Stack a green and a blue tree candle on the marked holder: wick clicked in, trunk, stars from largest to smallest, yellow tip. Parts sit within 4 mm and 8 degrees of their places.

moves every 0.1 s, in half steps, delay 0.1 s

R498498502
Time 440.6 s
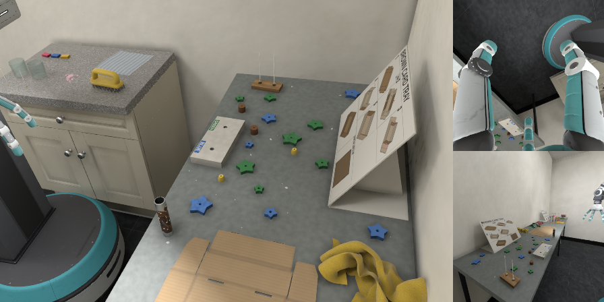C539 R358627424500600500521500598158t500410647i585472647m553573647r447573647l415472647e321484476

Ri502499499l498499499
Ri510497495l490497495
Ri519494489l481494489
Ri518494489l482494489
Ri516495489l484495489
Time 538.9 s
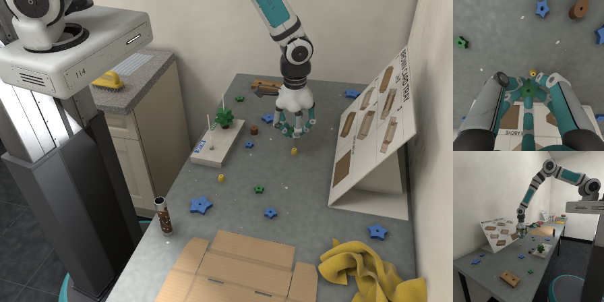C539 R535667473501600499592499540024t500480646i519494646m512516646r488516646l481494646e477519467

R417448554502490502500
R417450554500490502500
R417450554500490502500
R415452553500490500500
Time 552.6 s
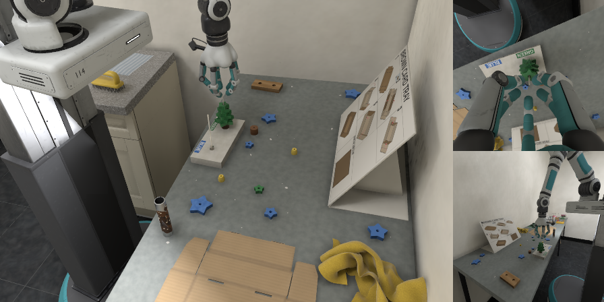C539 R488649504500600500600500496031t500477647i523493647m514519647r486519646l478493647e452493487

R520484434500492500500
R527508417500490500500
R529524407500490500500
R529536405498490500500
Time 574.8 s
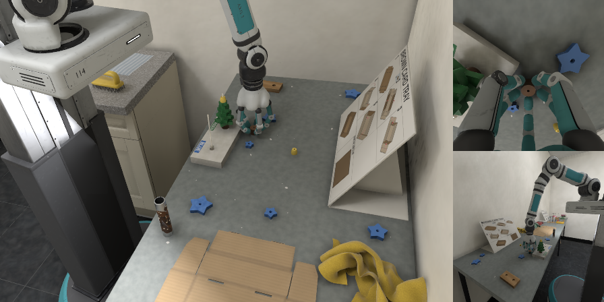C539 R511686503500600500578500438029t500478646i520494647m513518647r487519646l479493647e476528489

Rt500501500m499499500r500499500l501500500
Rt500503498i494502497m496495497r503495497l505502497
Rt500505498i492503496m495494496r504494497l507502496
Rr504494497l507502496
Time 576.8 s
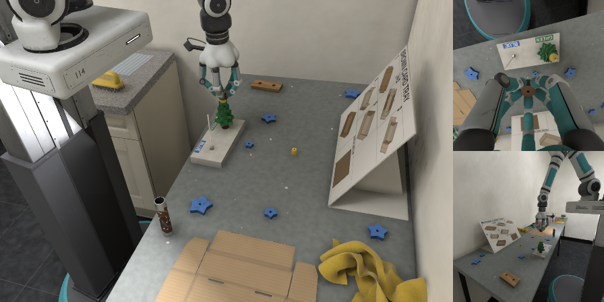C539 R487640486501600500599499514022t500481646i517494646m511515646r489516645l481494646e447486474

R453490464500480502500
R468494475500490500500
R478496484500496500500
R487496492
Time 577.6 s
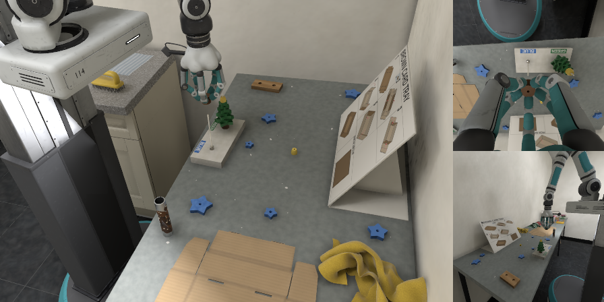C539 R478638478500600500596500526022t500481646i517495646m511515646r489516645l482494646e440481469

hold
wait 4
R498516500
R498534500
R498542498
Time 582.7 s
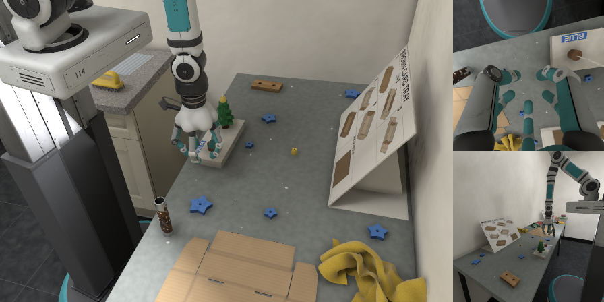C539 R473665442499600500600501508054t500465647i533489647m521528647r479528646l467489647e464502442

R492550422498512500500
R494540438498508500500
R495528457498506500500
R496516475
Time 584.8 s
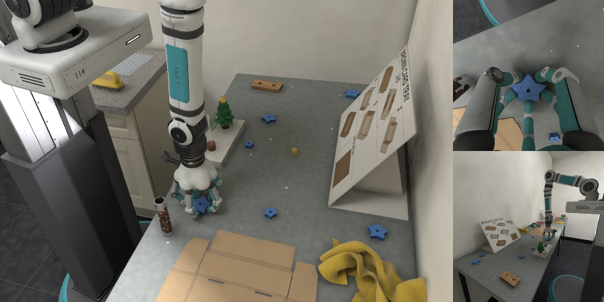C539 R471689425500600500600500501046t500470647i530490647m519526647r482526646l471491647e472524424

Rm497496500r502496500
Rt500502499i497501499m499498499r501498499l502501499
R498500500t500506497i494502497m496495497r504495497l506502497
R496488499m495494497l507503497
R498472502500498500500l507502497
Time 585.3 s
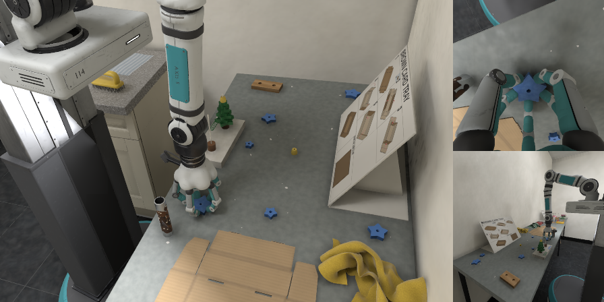C539 R471689425500600500600500501041t500473647i526492646m517523646r483523646l473491646e472524424

R499448508500492500500r503495498
R499430518500484500500
R502418537500480498500
R504414551500478500500
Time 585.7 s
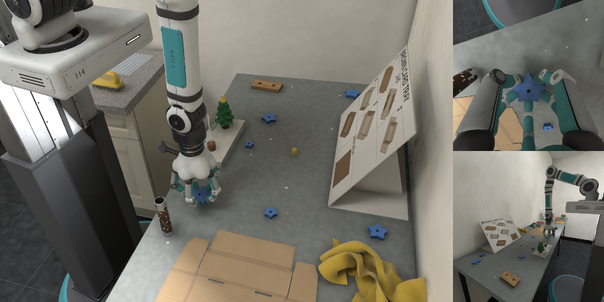C539 R471677428500600500600500509040t500474646i526492646m517523646r483523646l474492646e467510431

R506416562502478500500
R508420568500478500500
R507424574500478500500
R506426576500476500500
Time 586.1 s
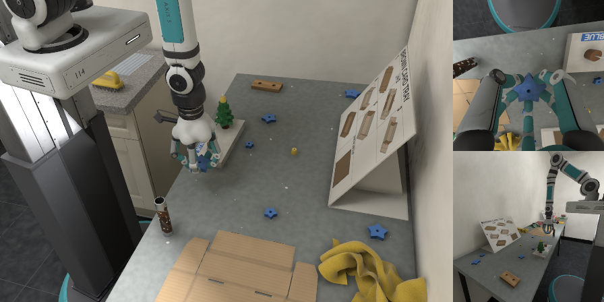C539 R473659442501600500597499525040t500474646i526492646m517523646r483523646l474492646e457494447

R508428578500476500500
R508432580502478500500
R509434582502478500500
R509438582502478500500
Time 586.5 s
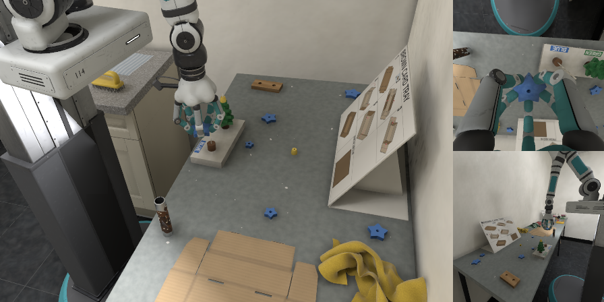C539 R475646456501600499592500539040t500474646i526492646m517523646r483523646l474492646e447485458

R508444576502480500500
R508452566502482500500
R506464550502488500500
R503474533502494500500
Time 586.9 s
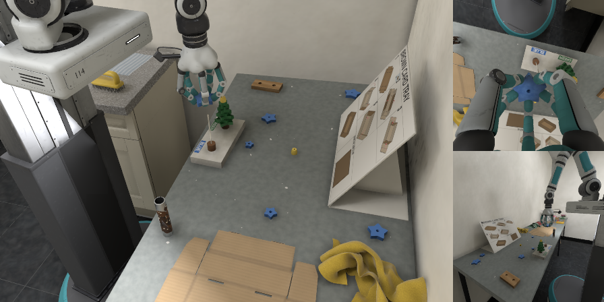C539 R477633474501600499584500554040t500474646i526492646m517523646r483523646l474492646e434478467

R501484518
R500492510
R499496504
hold
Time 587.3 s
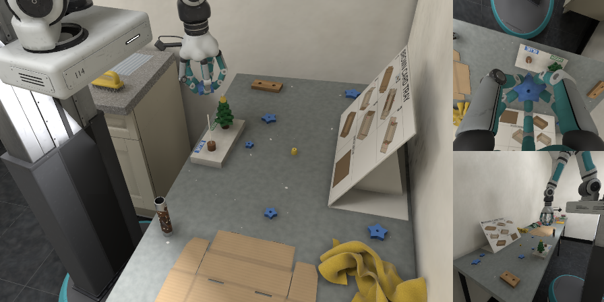C539 R477630478500600500583500555040t500474646i526492646m517523646r483523646l474492646e432477467

hold
hold
R498518498
R498538498
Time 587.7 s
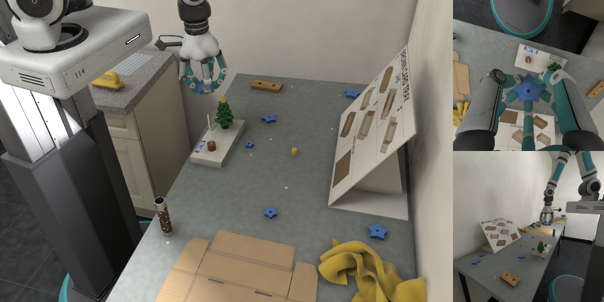C539 R478630478500600500583500555040t500474646i526492646m517523646r483523646l474492646e432477467

R498556498
R498564498500500500500
R496564497
R496556497
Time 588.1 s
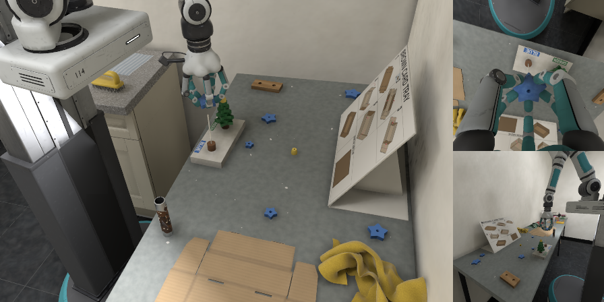C539 R477645478500600500584500555040t500474646i526492646m517523646r483523646l474492646e447485471

R498538500
R498524500
R496518499
R496520497
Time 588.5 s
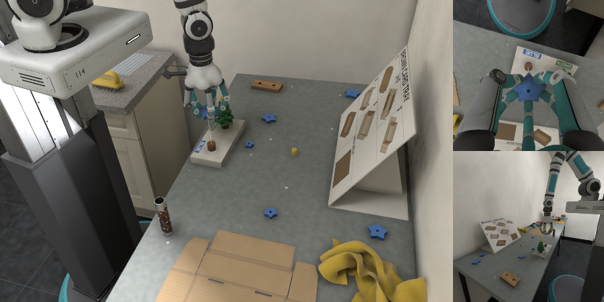C539 R477651478500600500584500555040t500474646i526492646m517523646r483523646l474492646e452489472

R498534500
R498548500
R498558500
R498562498
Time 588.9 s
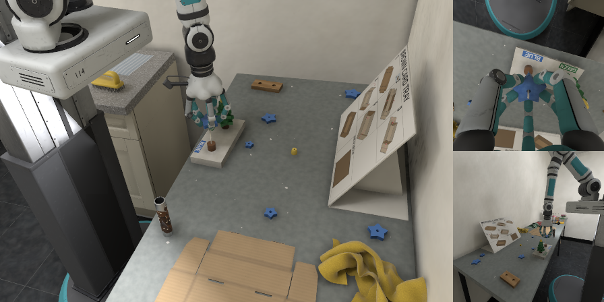C539 R477662478500600500584500555040t500474646i526492646m517523646r483523646l474492646e462498474

R498564500
R496560499
R496548499
R498532498t500503499i496500499m496496498r502496498l505501498
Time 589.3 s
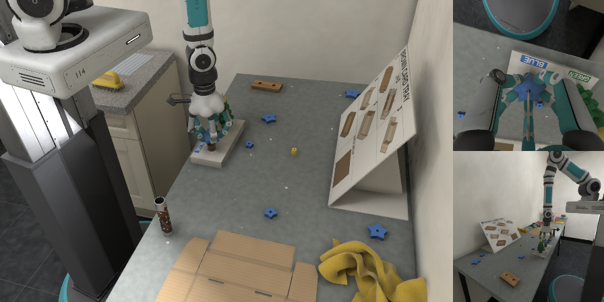C539 R477675478500600500583500555040t500474646i526492646m517523646r483523646l474492646e471510476

R496514497t500501499i499500499m499499499r501499499l502500499
Rt500499500i501500500m501500500r500501500l499500500
R498498500m501501500r500501500
Rt500499500i501500500r499501500l499500500
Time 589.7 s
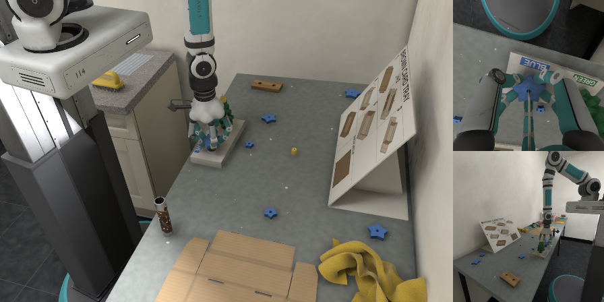C539 R477677478500600500584500555042t500472646i527491646m518524646r483524646l473491646e472512476

Rt500499500m500501500r499501500
Rt500497500i502499500m501502500r498502500l498499500
Rt500498500i502499500r499501500l498499500
Rt500498500m501501500
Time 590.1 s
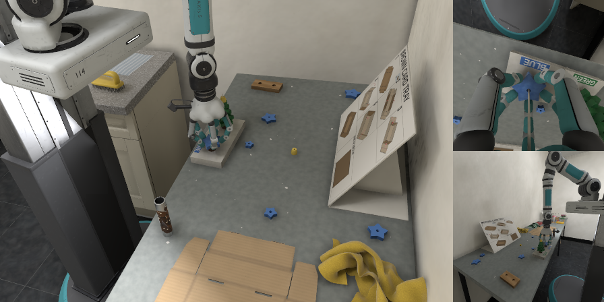C539 R477677478500600500584500555045t500470646i528491646m518525646r482525646l472491646e472512476

Rt500498500l498499500
Ri501500500
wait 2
R498486500i501499500
R498468500
R498442500
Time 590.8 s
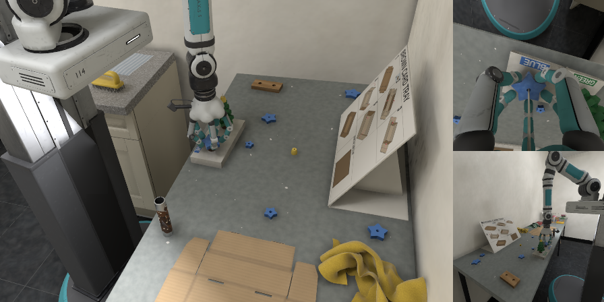C539 R477676478500600500584500555048t500468646i530490646m519526646r481526646l469490646e471511476

R496422499
R496406499
R498402500
R506410501
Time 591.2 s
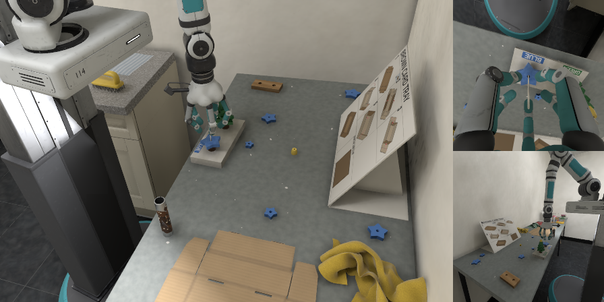C539 R477658478500600500583500555048t500468646i531490646m519526646r481526646l469490646e456493473

R517426505
R549444512
R578458520
R595474525
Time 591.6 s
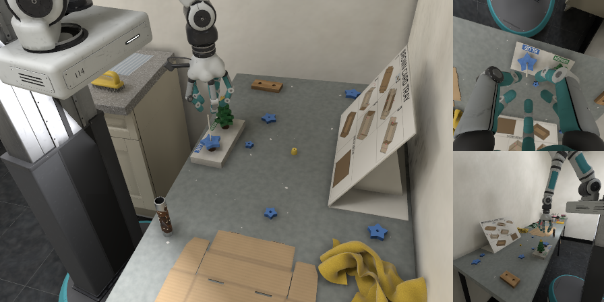C539 R482644479500600500583500555048t500468646i531490646m519526646r481526646l469490646e448486471

R599486526
R593496525
R583500523
R562500516
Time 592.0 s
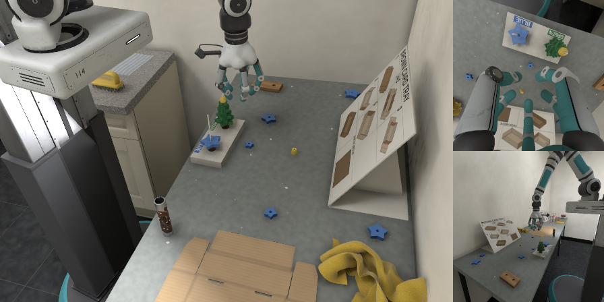C539 R503641485500600500584500555048t500468646i531490646m519526646r481526646l469490646e453490473

R543500511
R523500506
R512500504
hold
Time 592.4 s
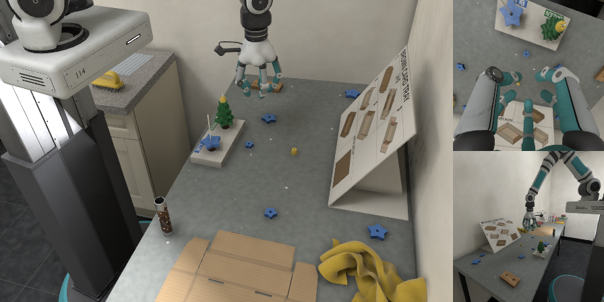C539 R514641488500600500584500555048t500468646i531490646m519526646r481526646l469490646e458494474

hold
hold
B503501502
B511504507
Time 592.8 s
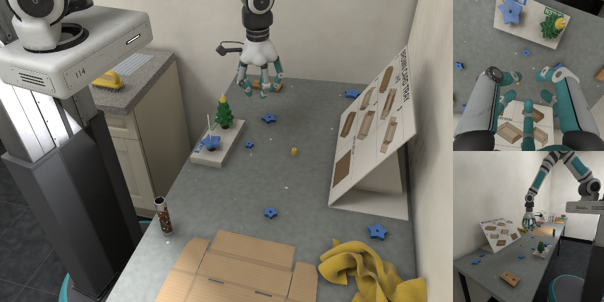C539 R515641488500600500584500555048t500468646i531490646m519526646r481526646l469490646e458495474

B523508515
B534511522
B540513526
B542515528
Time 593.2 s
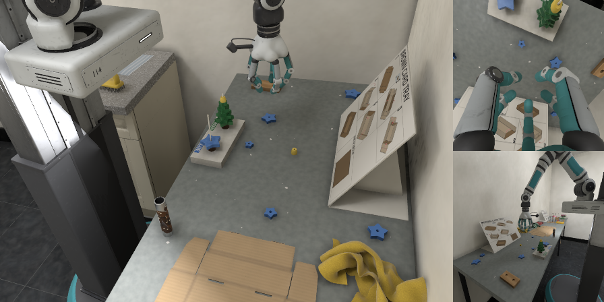C539 R524641493500600500581500559048t500468646i531490646m519526646r481526646l469490646e467495476

B540514527
B534512523
B524508516
B512504508
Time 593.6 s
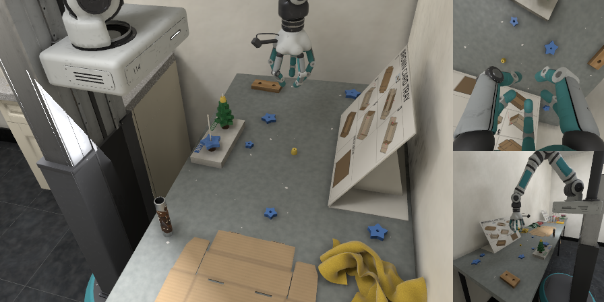C539 R540642501500600500576500565048t500468646i531490646m519526646r481526646l469490646e483495480

B508504506
B514512511
B526522520
B535530528
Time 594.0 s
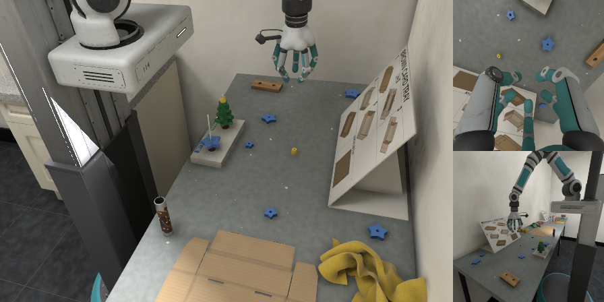C539 R543641506501600500574499567048t500468646i531490646m519526646r481526646l469490646e489494482

B540533532
B538532530
B531526525
B520517517
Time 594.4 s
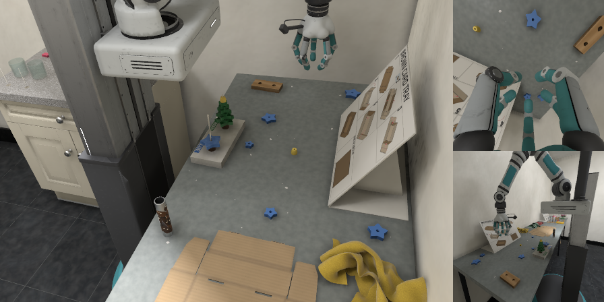C539 R561642525500600500568500573048t500468646i531490646m519526646r481526646l469490646e506495496

B509507508
hold
hold
hold
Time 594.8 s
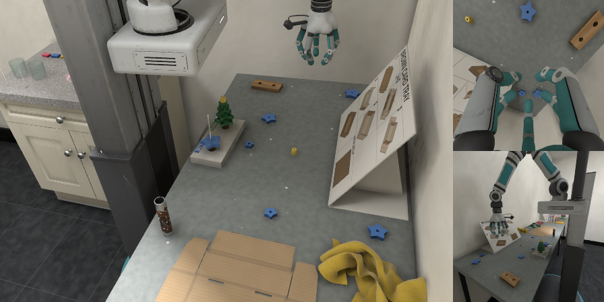C539 R562641529500600500566500575048t500468646i531490646m519526646r481526646l469490646e511494501

hold
hold
hold
hold
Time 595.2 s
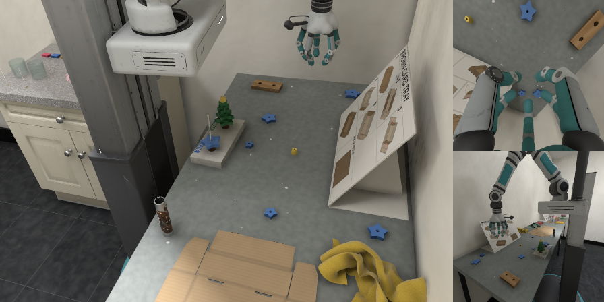C539 R563642529500600500566500575048t500468646i531490646m519526646r481526646l469490646e512495501

R511510506500498500500t500499500m501501500r499501500l499500500
R528526515500494500500
R550546528500490500500
R565558537500488498500
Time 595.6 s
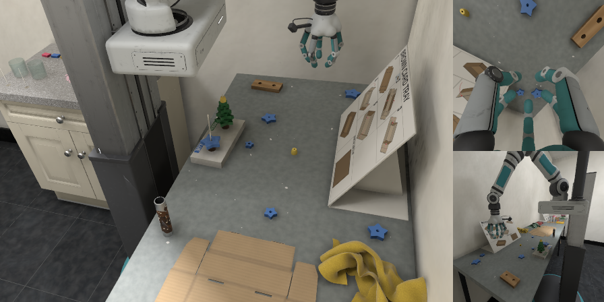C539 R567645532500600500564500577050t500467646i531490646m519526646r481526646l469490646e515498503

R573566540500486498500
R575566540502486498500
R575568540502486498500
R575568540500486498500
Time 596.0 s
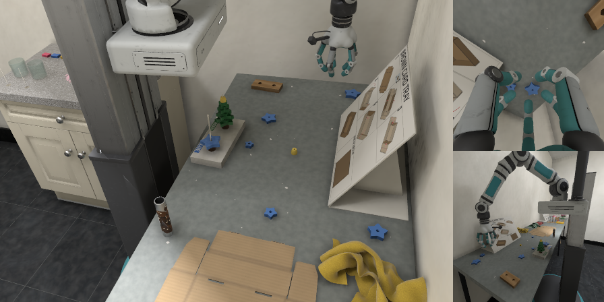C539 R583660541500600500556500583050t500467646i531490646m520527646r480527646l468490646e526515509

R569562539500486498500
R561554534500488498500
R547542526502492498500
R534530517502494498500
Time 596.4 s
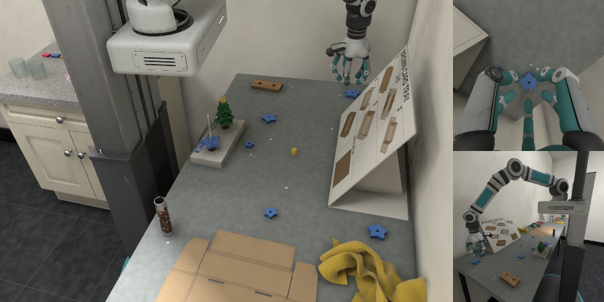C539 R598673548500600499548501588050t500467646i531490646m520527646r480527646l468490646e533537513

R519514511
R509506506
hold
hold
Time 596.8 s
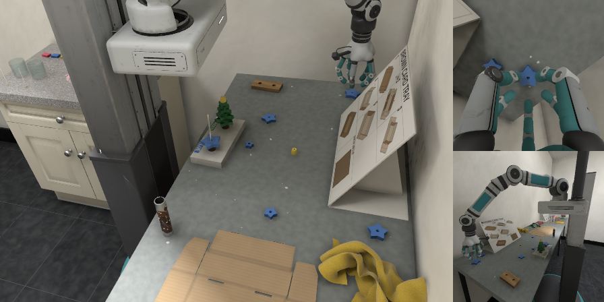C539 R602677551500600500547500589050t500467646i531490646m520527646r480527646l468490646e535545514

hold
R498512498
R498530498500498500500
R496544497
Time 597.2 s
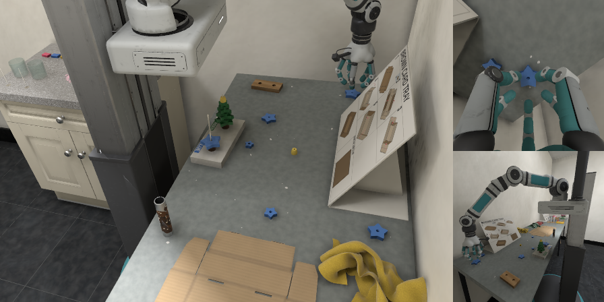C539 R602679551500600500546500589050t500467646i531490646m520527646r480527646l468490646e535547514

R498546498
R498536498
R498522500t500501500i499501500m499499500l501500500
R498508500t500505500i496502500m497496500r502497500l504501500
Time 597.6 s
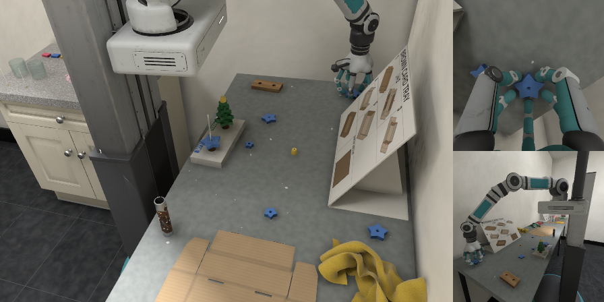C539 R602688551500600500546500589050t500467646i531490646m519527646r480527646l468490646e536556514

Rr504494500
R496500497t500505500i496501500m497496500r502497500l504501500
Rt500505500i496501500m497496500r502497500l504501500
Ri496501500r502497500l504501500
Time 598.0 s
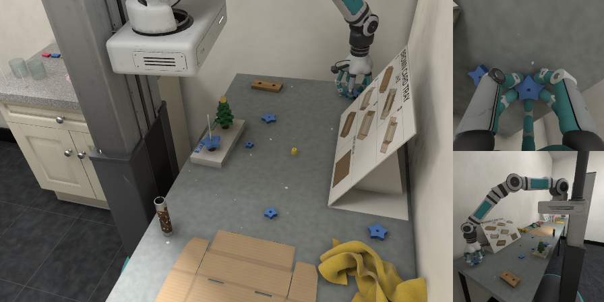C539 R602689551500600500546500589040t500472646i527491646m517523646r483523646l472491646e536557514

R498500500l504501500
R498500500t500502499i497501499m497496498r502498499l503501499
R498498500t500505497i494502497m495494496r504495497l506502497
R498486500
R494470499r503496498
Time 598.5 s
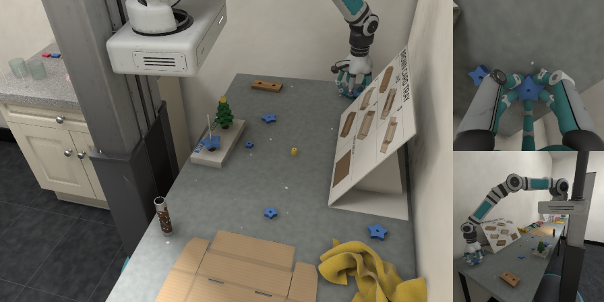C539 R602688551500600500546500589035t500474646i524492646m515521646r485521646l475492646e536556514

R480448497m497495498
R462432496
R444422495
R428422495
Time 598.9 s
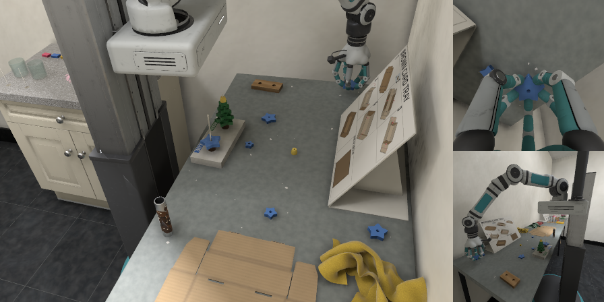C539 R597677551500600501546499589036t500475646i524492646m515521646r484521646l475492646e534545514

R420424495
R416426495
R414430495
R414432495
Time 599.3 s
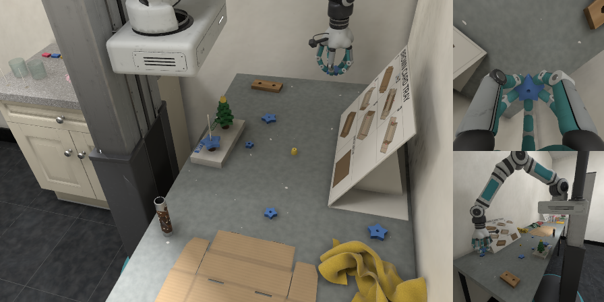C539 R580662550501600501546499589036t500475646i524492646m515521646r485521646l475492646e526522514

R412434494
R412434494
R410436494
R410438496
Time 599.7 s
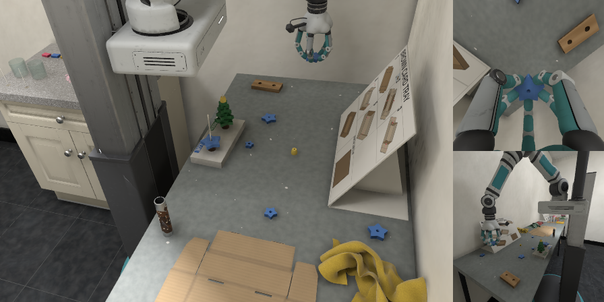C539 R562648549501600501546499589036t500475646i524492646m515521646r485521646l476492646e514504513

R418444495
R428450497
R446462498
R460474496
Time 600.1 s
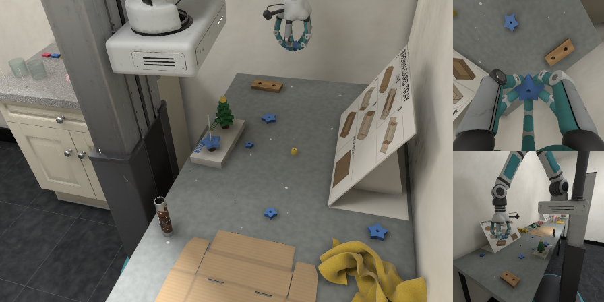C539 R545637548501600501546499589036t500475646i524492646m515521646r485521646l476492646e502491509

R476484496
R488490498m497494497r503496498l504501498
R494496499
hold
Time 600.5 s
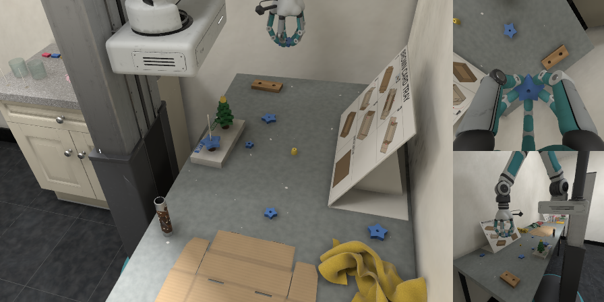C539 R541634548500600500546500589035t500474646i524492646m515521646r485521646l475492646e497488508

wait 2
B499498500
R498498498 B497490500
B494479500
B491468500
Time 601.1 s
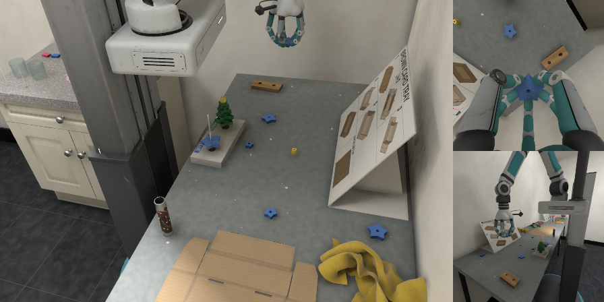C539 R540634547500600500546500589035t500474646i524492646m515521646r485521646l475492646e496488506

B489459501
B487451501
B485445501
B483441500
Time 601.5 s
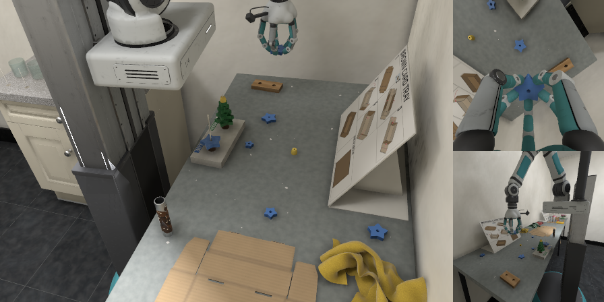C539 R530634529500600500546500589035t500474646i524492646m515521646r485521646l475492646e485487485

B482438500
B482437501
B483438501
B484442500
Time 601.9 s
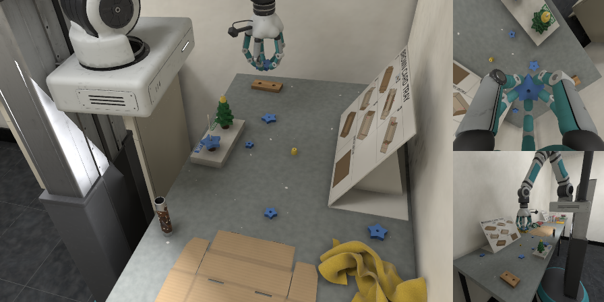C539 R517634505500600500545500589035t500474646i524492646m515521646r485521646l475492646e472488461

B485448500
B487455501
B490463501
B493473500
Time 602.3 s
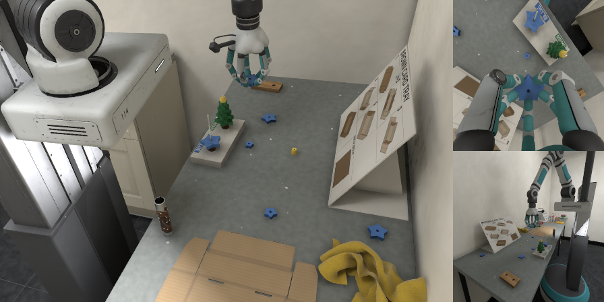C539 R506634485500600500545500589035t500474646i524492646m515521646r485521646l475492646e462488444

B495484500
hold
hold
hold
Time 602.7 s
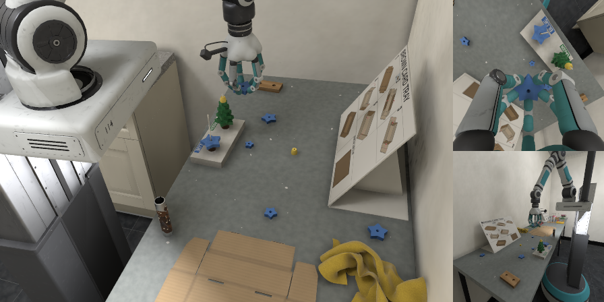C539 R503634480500600501545499589035t500474646i524492646m515521646r485521646l475492646e460488440

hold
hold
hold
hold
